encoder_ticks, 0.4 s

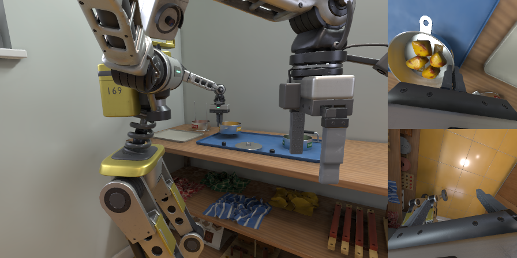R joints -16 117 8 107 112 -74 19, 376 -413 212, 0 0 -100, 0 -100 0, 110. L joints 63 105 -87 93 -83 67 -122, 251 597 75, 0 0 -100, -95 31 0, 4. Torso joints 413. Base. Camera 239 -756 332, -10 97 -20, 99 10 -4
1867,3374,2136,3262,3327,1204,2266,110,2760,3245,1063,3101,1099,2809,662,4,413,0,0,2048

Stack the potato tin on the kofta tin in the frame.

1868,3374,2135,3263,3327,1204,2265,110,2772,3279,1125,3117,1109,2879,657,0,414,0,0,2048
